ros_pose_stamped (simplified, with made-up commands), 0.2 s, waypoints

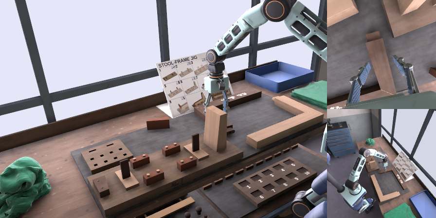R 561 -39 84, -1 0 -100, 56 83 0, 82. Base. Camera 50 1137 731, 51 -74 -43, -84 -54 -7
pose: {position: {x: 0.5611, y: -0.0390, z: 0.0842}, orientation: {x: -0.293, y: -0.956, z: 0.000, w: 0.007}}
gripper: {position: 0.0816}
base: {forward: 0.0000, left: 0.0000, turn_left: 0.000}

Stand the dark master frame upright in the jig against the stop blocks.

pose: {position: {x: 0.5612, y: -0.0390, z: 0.0842}, orientation: {x: -0.293, y: -0.956, z: 0.001, w: 0.007}}
base: {forward: -0.0047, left: -0.0092, turn_left: 0.002}
